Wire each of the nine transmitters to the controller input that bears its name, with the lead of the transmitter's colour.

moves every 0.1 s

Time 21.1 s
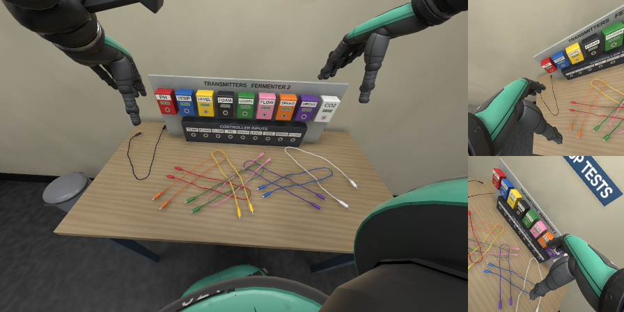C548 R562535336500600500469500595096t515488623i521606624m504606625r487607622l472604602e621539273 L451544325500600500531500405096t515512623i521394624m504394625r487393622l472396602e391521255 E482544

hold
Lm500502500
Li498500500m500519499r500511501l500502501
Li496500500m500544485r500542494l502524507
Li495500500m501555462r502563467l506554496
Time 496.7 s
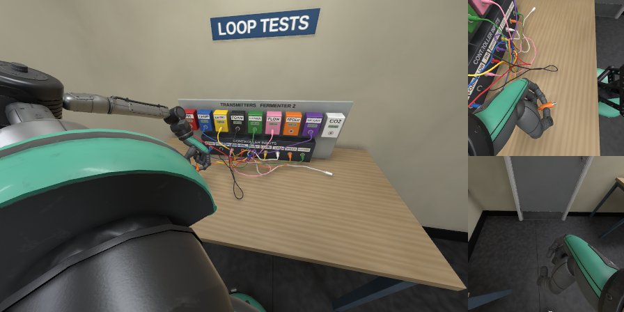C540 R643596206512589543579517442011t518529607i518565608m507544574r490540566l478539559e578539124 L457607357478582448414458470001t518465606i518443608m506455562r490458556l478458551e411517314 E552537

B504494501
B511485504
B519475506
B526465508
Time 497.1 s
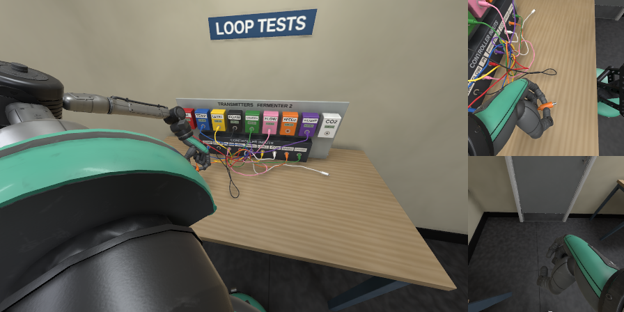C540 R644596206513589543579517442011t518529607i518565608m507544574r490540566l478539559e577539124 L458608357478582448414458470001t518465606i518443608m506455562r490458556l478458551e410518315 E552537

B532457510
B537451512
B539448513
B539448513
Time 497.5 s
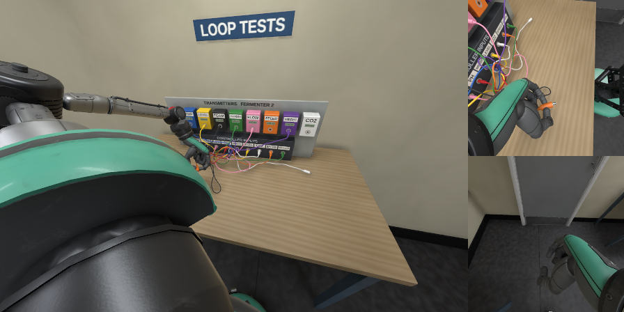C540 R643597206512589543579517442011t518529607i518565608m507544574r490540566l478539559e574539125 L457607357478582448414458470001t518465606i518443608m506455562r490458556l478458551e408518316 E552537

B538450512
B535454511
B530460510
B523468508
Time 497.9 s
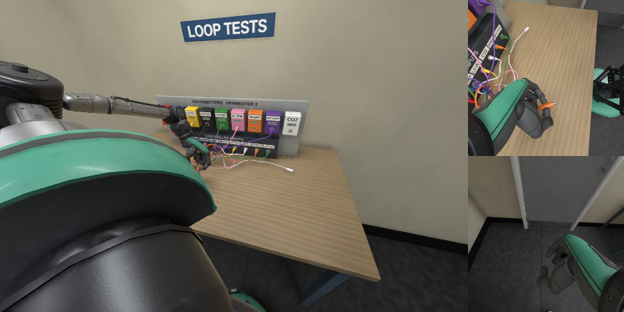C540 R643597206512589543579518442011t518529607i518565608m507544574r490540566l478539559e577539125 L457607357477582448414458470001t518465606i518443608m506455562r490458556l478458551e410518315 E552537

B516478505
B508489502
hold
hold
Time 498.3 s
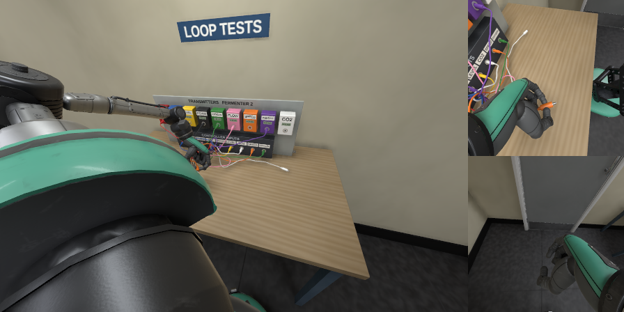C540 R643597206512589543579518442011t518529607i518565608m507544574r490540566l478539559e578539124 L457607357478582448414458470001t518465606i518443608m506455562r490458556l478458551e410518314 E552537

hold
hold
hold
hold
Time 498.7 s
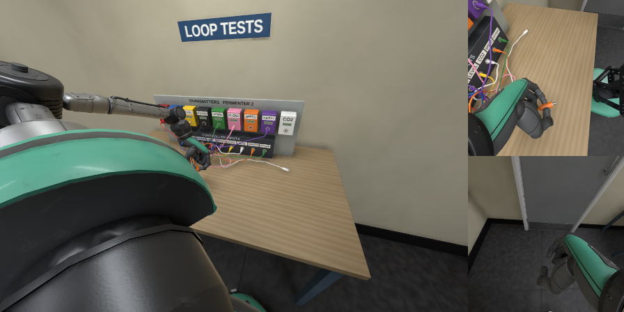C540 R643597206512589543579517442011t518529607i518565608m507544574r490540566l478539559e578539124 L457607357478582448414458470001t518465606i518443608m506455562r490458556l478458551e410518314 E552537

hold
hold
hold
hold
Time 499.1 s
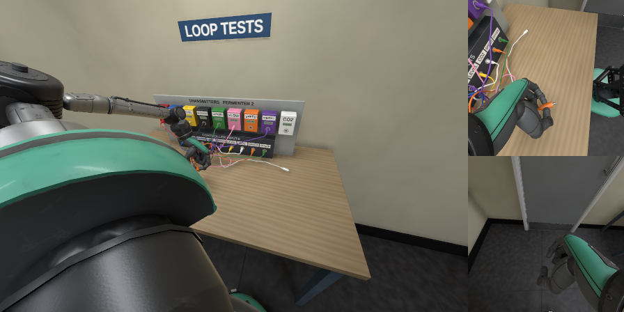C540 R643596206512589543579517442011t518529607i518565608m507544574r490540566l478539559e578539124 L458607357478582448414458470001t518465606i518443608m506455562r490458556l478458551e411518314 E552537

hold
L510498499500497502500
L520496499499494503500i501508495r500499500
L532494498497490506500
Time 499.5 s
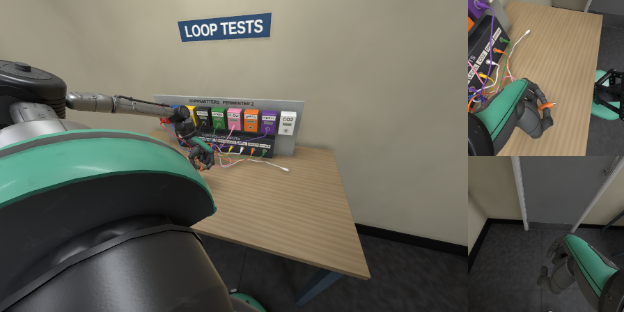C540 R643596206512589543579517442011t518529607i518565608m507544574r490540566l478539559e578539124 L463606357478581446418455466001t518465606i518443607m506455562r490457556l478458551e411518315 E552537

L539493499496486508500
L540493499495484509500
L537494500495484508500t502491496i502509495
L532495501494483508500t502489495i502510494
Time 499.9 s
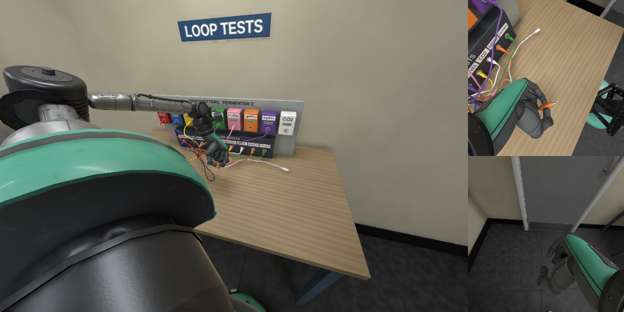C540 R643597206512589543579517442011t518529607i518565608m507544574r490540566l478539559e578539124 L479604356482574436433443453001t518465606i519444607m506455562r490457556l478458551e416521321 E552537

L529495502494483508500t502491496i502509495
L526495503494483507500t501492497i501508496
L525495503494483506500t501493497i501507496
L523496503493482506500
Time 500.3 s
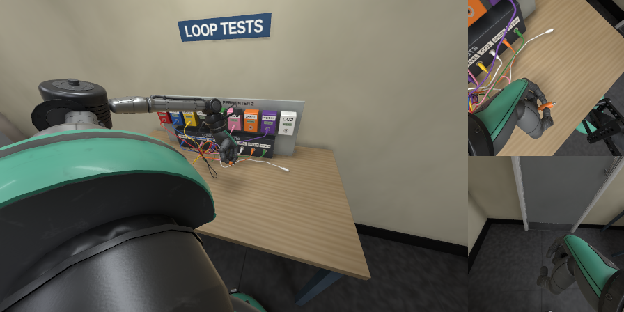C540 R643596206512589543579517442011t518529607i518565608m507544574r490540566l478539559e578539124 L490601357492567426453432444001t518465606i519443607m506455562r490457556l478458551e420527326 E552537

L521496503493482505500
L519496504494482504500
L519496504494482504500
L517496505494482503500
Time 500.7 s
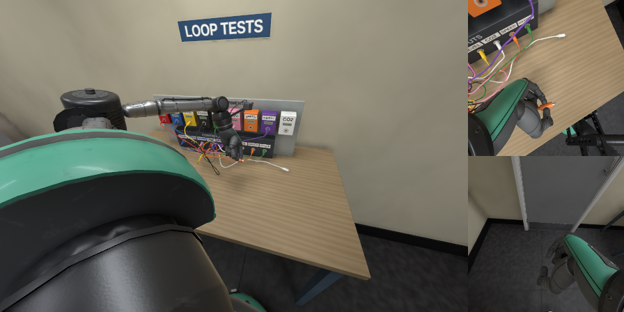C540 R643596206512589543579517442011t518529607i518565608m507544574r490540566l478539559e578538124 L499600359509559420473424441001t517465606i519443607m506455562r490457556l478458551e424533330 E552537

L517497505495481502500
L515497505495481502500
L514497505496481501500
L513496505497481500500t501492496
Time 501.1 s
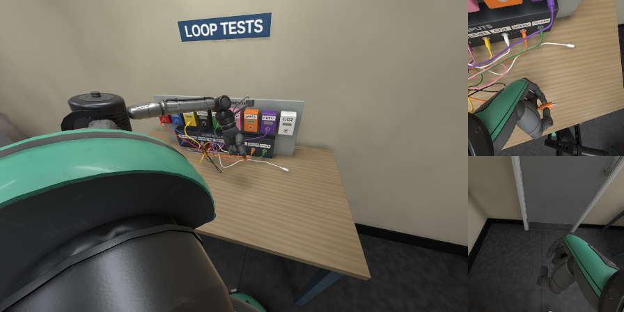C540 R643596206512589543579517442011t518529607i518565608m507544574r490540566l478539559e578539124 L506599362530555422491420441001t517465606i519443607m506455562r490457556l478458551e425535331 E552537

L513497505498480500500
L512497506499480500500
L511497506501481501500
L510497506502481501500
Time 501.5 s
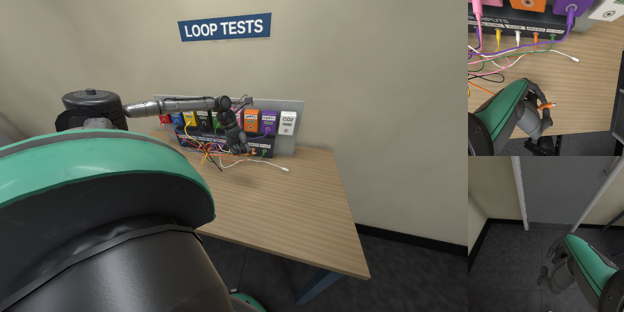C540 R643596206512589543579517442011t518529607i518565608m507544574r490540566l478539559e578539124 L512597365550555433508420441001t517465606i519443607m506455562r490457556l478458551e424533330 E552537

L509497506503480500500
L508497507503480501500
L507497507504481502500
L507497507505481502500t502491496i502509496
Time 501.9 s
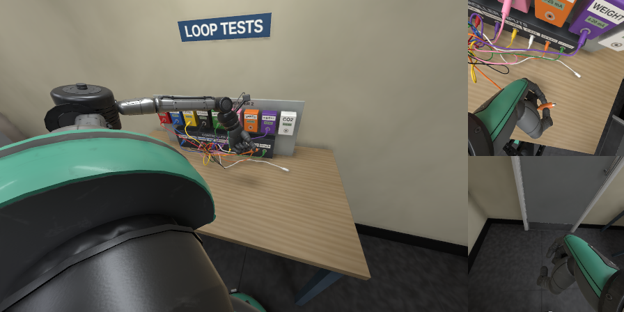C540 R643596206512589543579517442011t518529607i518565608m507544574r490540566l478539559e578539124 L515597368565559452526423441001t517465606i519443607m506455562r490457556l478458551e422530329 E552537

L507497507506481503500
L506497507506482504500t502492496i502508496
L505497508507482504500t502490495i501510495
L504498508507482505500t502488494i501511494
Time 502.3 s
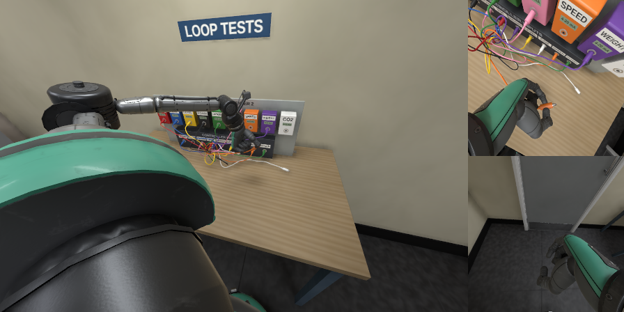C540 R643596206512589543579517442011t518529607i518565608m507544574r490540566l478539559e578539124 L518596373572566476545431443001t516465606i519443607m506455562r490457556l478458551e422529328 E552537

L504498509507482506500t503486493i502513493
L503498509506482507500t503485492i503514492
L503499510506482508500t503483490i503515490
L502499511506483508500t503482490i503516490
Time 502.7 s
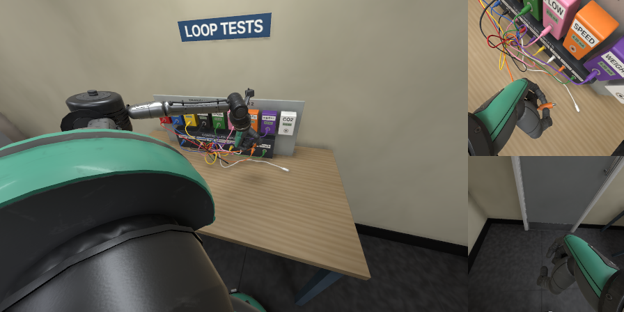C540 R643596206512589543579517442011t518529607i518565608m507544574r490540566l478539559e578538124 L519595378568574500564441451001t516465606i519444607m506455562r490457556l478458551e425534331 E552537

L501499512506483509500
L499500513505483510500i503516490
L498500515505483510500
L496500517504483511500e526524510
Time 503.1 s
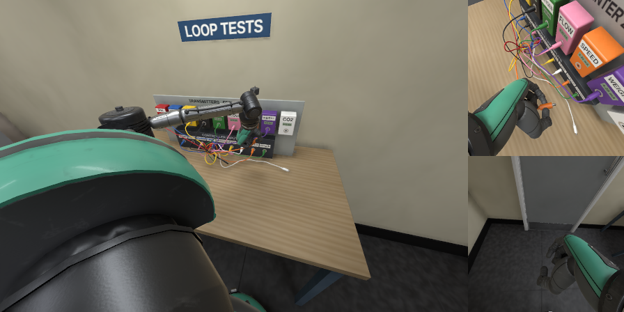C540 R643596206512589543579517442011t518529607i518565608m507544574r490540566l478539559e578539124 L518595385555581521581454464000t515464606i519444607m506455562r490457556l478458551e433545335 E552537

L495501519504484511500
L493501520503487510500
L490502520502490507500
L489502518501494504500
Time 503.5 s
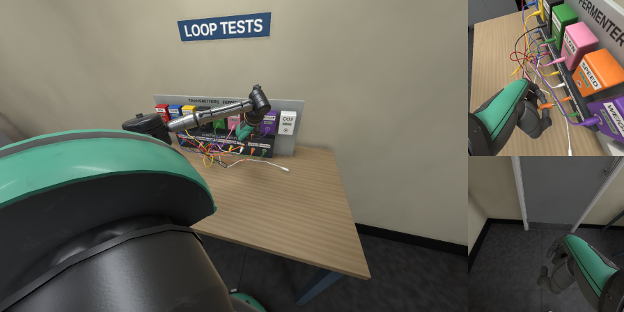C540 R643596206512589543579517442011t518529607i518565608m507544574r490540566l478539559e578538124 L514596394541585533591465477000t515464606i519444607m506455562r490457556l478458551e441551338 E552537

L490502515t504484491i503515491
L494501508t503488494i502511494
L498500503t503492496i502508496
hold
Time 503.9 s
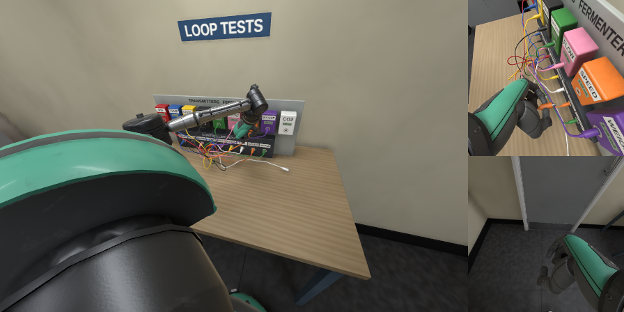C540 R643596206512589543579517442011t518529607i518565608m507544574r490540566l478539559e578539124 L512596397539586533592466478001t516465606i519444608m506455562r490457556l478458551e441551338 E552537

Li501508496
hold
hold
hold
hold
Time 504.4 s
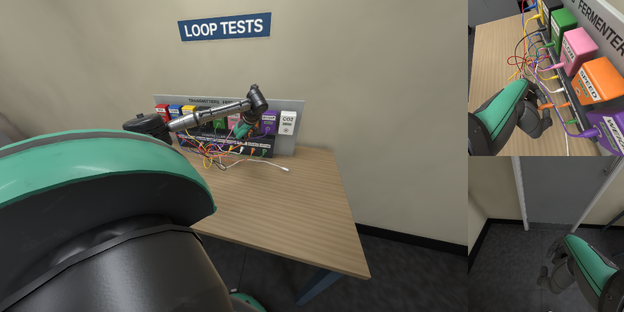C540 R643596206512589543579517442011t518529607i518565608m507544574r490540566l478539559e578539124 L512596397539586533592466478001t516465606i519444608m506455562r490457556l478458551e442551338 E552537

L501501507500497500500
L502502515501494500500
L503504521501492500500
L503504523501493501500
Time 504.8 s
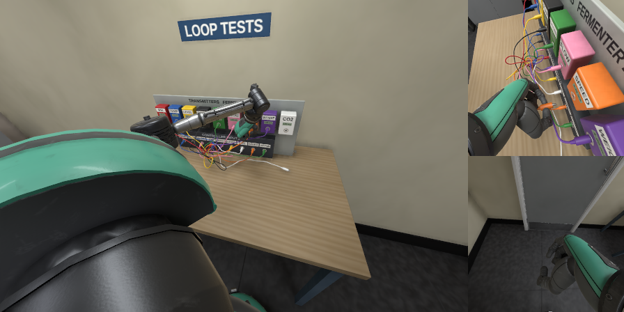C540 R643596206512589543579517442011t518529607i518565608m507544574r490540566l478539559e578539124 L513597402537585536593466484001t516465606i519444608m506455562r490457556l478458551e446554339 E552537

L502503519501495501500
L501501513501498500500t502489495i502510495
L500500507t502490495i502509495
Lt502491496i502508496
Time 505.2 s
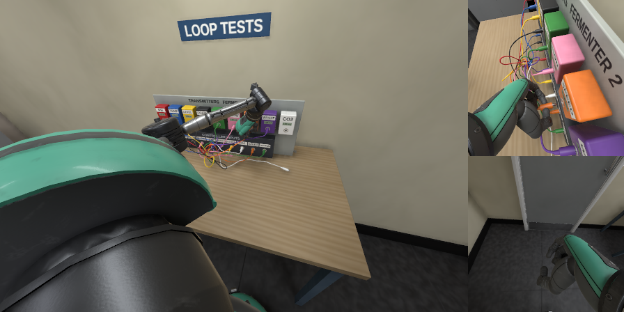C540 R643596206512589543579517442011t518529607i518565608m507544574r490540566l478539559e578539124 L513598408535585539594467488001t516465606i519444608m506455562r490457556l478458551e451555339 E552537

hold
hold
hold
L501500502501497501500
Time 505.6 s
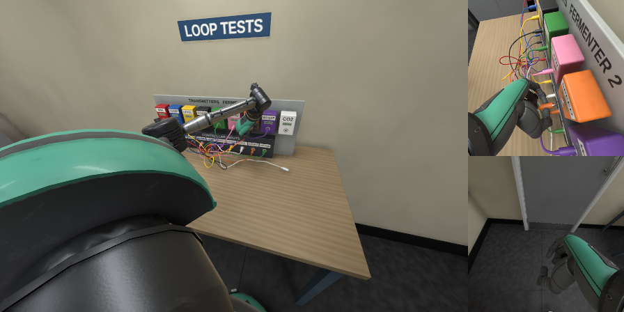C540 R643596206512589543579517442011t518529607i518565608m507544574r490540566l478539559e578539124 L513598408535585539594467488001t516465607i520444608m506455562r490457556l478458551e451555339 E552537

L501501505501494502500
L502501506501494502500
L503501505501496501500
L502500505
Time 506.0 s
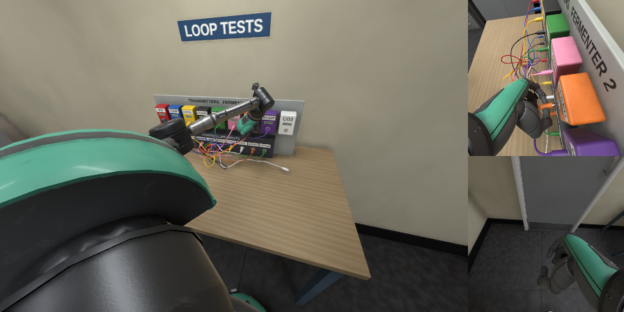C540 R643596206512589543579517442011t518529607i518565608m507544574r490540566l478539559e578539124 L514598411530585542595469494001t516465607i520444608m506455562r490457556l478458551e455557340 E552537

L501500506
L501499506
L502499505
L502500504t502490495i500509495
